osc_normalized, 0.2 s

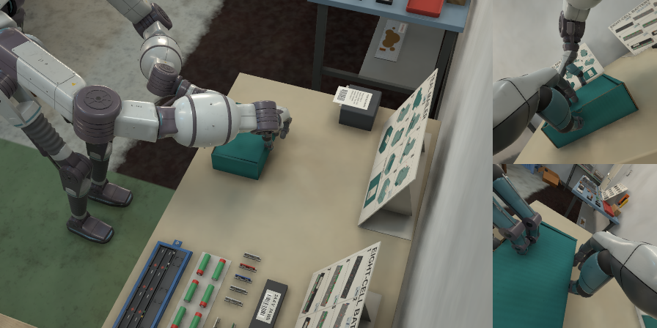R 858 -20 885, 1 0 -100, 13 99 0, 38, tips 21 28 153, 30 87 154, 6 86 154. L 703 -23 895, 56 2 -82, -82 -3 -57, 39, tips 22 -27 154, 29 -87 155, 5 -86 154. Base. Camera 1244 -1191 2352, -23 57 -79, 94 35 -3

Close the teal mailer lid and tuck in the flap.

[0.020, -0.004, 0.133, 0.017, -0.029, 0.003, 0.50, -0.004, 0.040, -0.001, 0.000, -0.029, 0.000, 0.000, -0.026, 0.000, -0.013, 0.042, 0.131, -0.002, -0.041, -0.003, 0.46, -0.001, -0.028, -0.003, 0.000, 0.028, -0.004, 0.000, 0.000, 0.000, 0.000, 0.000, 0.000]
